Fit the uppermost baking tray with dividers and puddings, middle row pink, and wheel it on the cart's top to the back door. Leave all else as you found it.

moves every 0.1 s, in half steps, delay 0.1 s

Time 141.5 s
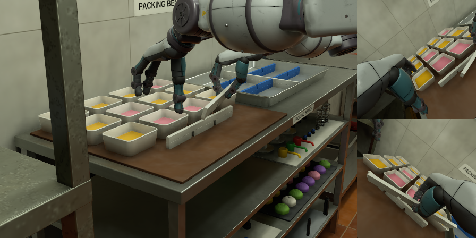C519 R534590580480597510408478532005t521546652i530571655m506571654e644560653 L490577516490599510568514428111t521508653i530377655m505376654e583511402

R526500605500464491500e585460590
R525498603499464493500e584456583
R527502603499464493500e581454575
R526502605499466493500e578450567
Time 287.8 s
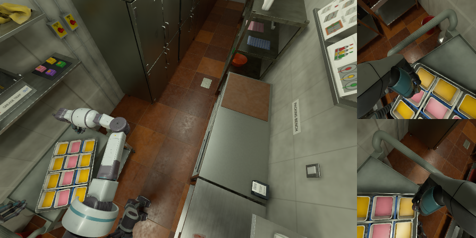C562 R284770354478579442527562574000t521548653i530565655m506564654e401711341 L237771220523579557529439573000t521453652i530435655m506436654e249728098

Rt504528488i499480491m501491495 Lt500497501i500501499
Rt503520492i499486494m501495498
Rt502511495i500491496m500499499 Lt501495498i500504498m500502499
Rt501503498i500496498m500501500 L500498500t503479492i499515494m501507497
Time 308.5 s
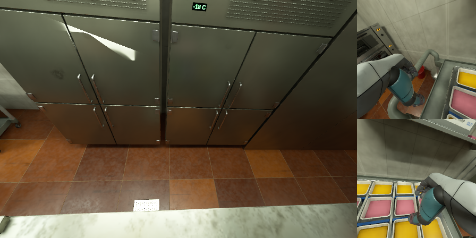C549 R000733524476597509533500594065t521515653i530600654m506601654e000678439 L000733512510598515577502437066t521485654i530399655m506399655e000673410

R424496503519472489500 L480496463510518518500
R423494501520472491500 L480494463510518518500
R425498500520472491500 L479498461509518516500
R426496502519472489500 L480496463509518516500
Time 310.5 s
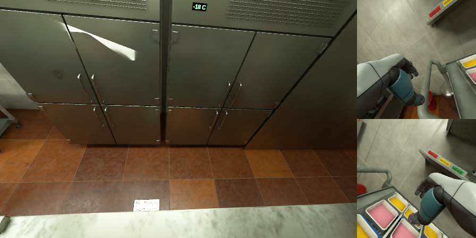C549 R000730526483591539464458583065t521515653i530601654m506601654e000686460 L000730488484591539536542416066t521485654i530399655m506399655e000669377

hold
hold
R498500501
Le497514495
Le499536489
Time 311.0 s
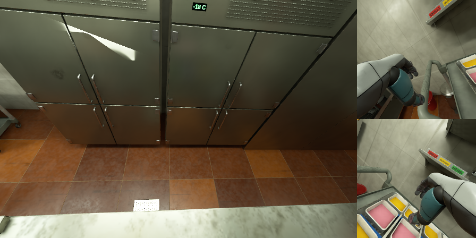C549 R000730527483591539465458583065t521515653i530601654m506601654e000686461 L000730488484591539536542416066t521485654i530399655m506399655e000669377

Le499548487
Le501548486
L499502498e501550486
Le502550487
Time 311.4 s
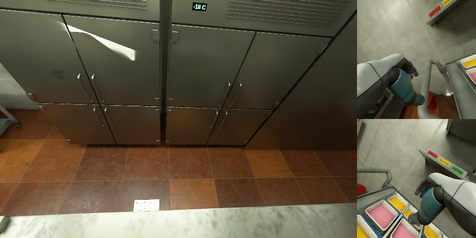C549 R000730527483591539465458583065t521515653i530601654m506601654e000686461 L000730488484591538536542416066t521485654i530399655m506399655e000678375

Le505550488
Le507548487
Le509548488
Le509550488
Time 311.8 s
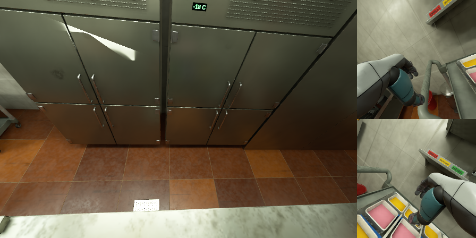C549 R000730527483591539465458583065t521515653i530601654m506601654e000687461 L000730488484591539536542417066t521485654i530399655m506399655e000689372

L500502500e510550490
Le512550489
Le515552490
L500500500e518552490
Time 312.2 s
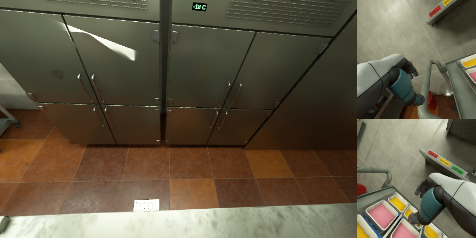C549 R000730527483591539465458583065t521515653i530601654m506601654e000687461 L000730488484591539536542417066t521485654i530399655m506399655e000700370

L502502499498500501500e520554491
Le522554490
L500502500501500502500e522556490
L503504501e525558491
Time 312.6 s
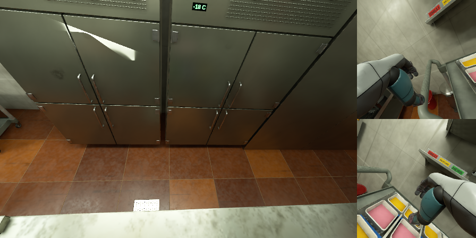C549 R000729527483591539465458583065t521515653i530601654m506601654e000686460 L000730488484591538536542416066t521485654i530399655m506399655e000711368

Le527560492
Le532558492
Le535560490
L502502499500500500500e538560490
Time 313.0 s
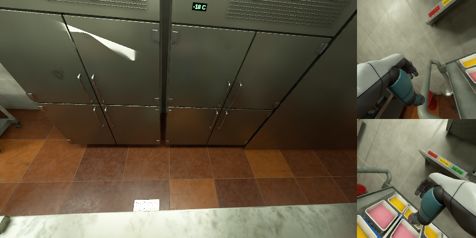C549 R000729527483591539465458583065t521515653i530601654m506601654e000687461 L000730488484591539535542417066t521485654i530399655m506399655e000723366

Le542562493
Le545564494
Le550562495
Le553560496
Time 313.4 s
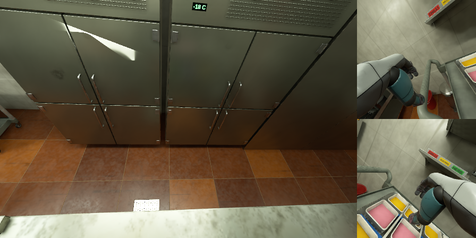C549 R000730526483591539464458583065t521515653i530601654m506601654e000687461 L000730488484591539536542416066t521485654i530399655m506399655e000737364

L503500501e557560496
Le561560498
L502500499e565556498
L502502499498500501500e568556499
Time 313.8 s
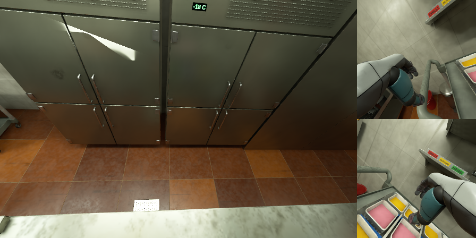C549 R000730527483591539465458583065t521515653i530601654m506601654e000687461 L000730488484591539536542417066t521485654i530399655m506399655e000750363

Le572552502
L503502501e574552502
Le577550503
Le580546504
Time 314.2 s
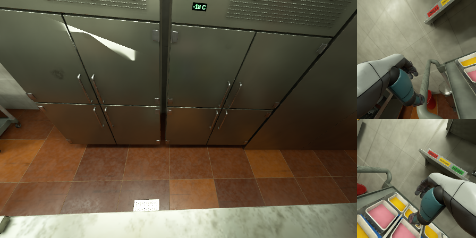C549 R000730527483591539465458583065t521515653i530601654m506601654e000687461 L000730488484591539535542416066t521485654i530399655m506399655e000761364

Le569534505
hold
L500502500
hold
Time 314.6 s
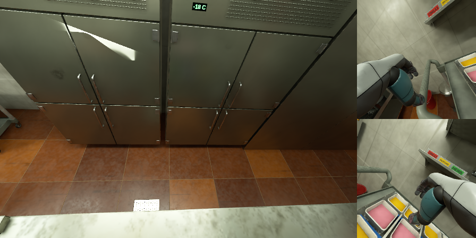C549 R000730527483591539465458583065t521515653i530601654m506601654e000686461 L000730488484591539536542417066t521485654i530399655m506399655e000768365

hold
hold
hold
Re501524493
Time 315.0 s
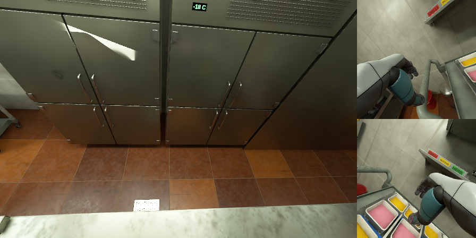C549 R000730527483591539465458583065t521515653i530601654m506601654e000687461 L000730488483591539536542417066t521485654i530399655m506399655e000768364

Re500548488
Re497556486
Re496556484
Re493554483
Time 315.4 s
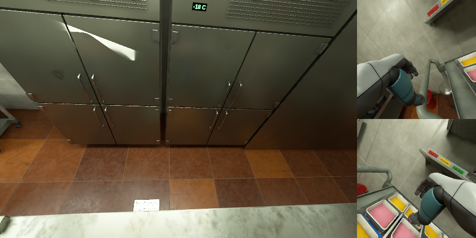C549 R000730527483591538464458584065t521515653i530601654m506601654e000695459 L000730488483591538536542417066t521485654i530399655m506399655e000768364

Re492556482
Re490558482
Re488558482
Re485560481
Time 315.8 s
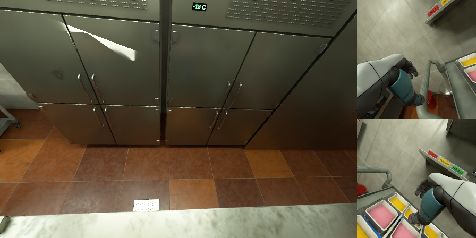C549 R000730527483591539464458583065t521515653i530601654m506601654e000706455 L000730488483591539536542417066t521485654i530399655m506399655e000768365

Re481560478
R499500498e479560478
Re476562477
Re471562477
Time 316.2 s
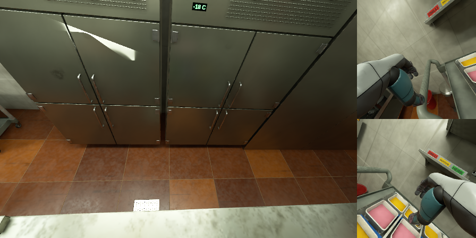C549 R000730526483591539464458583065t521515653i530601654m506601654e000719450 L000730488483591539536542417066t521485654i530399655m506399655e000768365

Re468562474
R498500501e465562474
Re461562471
Re457564471
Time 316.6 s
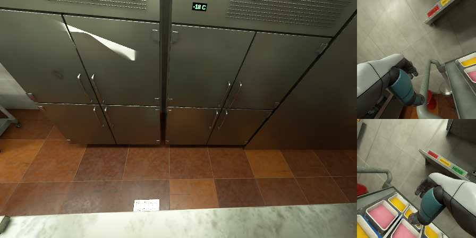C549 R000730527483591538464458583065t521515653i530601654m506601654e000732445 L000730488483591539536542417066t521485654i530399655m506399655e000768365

Re453562469
Re449560469
Re444558469
Re440556467
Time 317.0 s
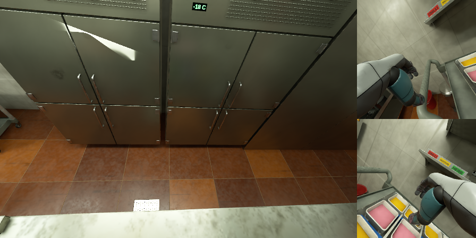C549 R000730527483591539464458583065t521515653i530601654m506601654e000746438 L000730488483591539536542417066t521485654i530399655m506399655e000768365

Re436554467
Re433550466
R499502498e428548464
Re424544466
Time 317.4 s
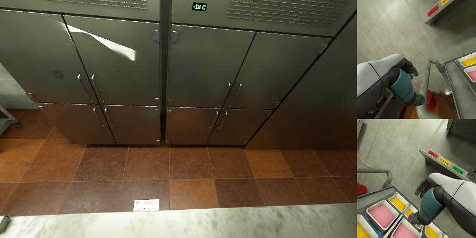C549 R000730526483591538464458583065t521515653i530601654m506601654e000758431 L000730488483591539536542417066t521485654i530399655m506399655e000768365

Re423540465
R498500501e419536465
Re417530466
Re415526467
